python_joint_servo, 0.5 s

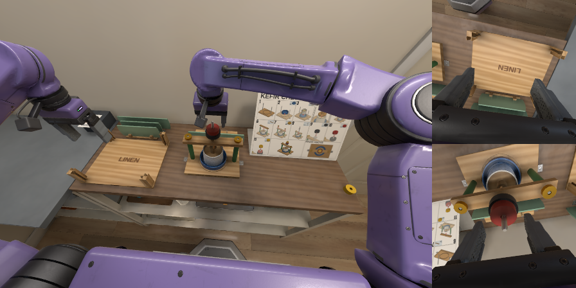R joints 125 8 76 84 -40 -98 102, 503 47 261, 26 0 -97, 0 100 0, 64. L joints 155 84 51 111 -16 -147 87, 396 419 272, 0 0 -100, -1 100 0, 94. Torso joints 754. Base. Camera 126 6 604, 63 5 -78, 8 -100 0
right.servo_j([2.177, 0.145, 1.319, 1.474, -0.693, -1.702, 1.774])
right.gripper.move(0.064)
left.servo_j([2.697, 1.474, 0.899, 1.929, -0.284, -2.559, 1.512])
left.gripper.move(0.094)
torso.move(0.754)
base.move(0.000, 0.000, 0.000)

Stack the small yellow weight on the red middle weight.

right.servo_j([2.259, 0.460, 1.311, 1.736, -0.661, -1.756, 1.743])
right.gripper.move(0.061)
left.servo_j([2.698, 1.475, 0.899, 1.927, -0.283, -2.561, 1.511])
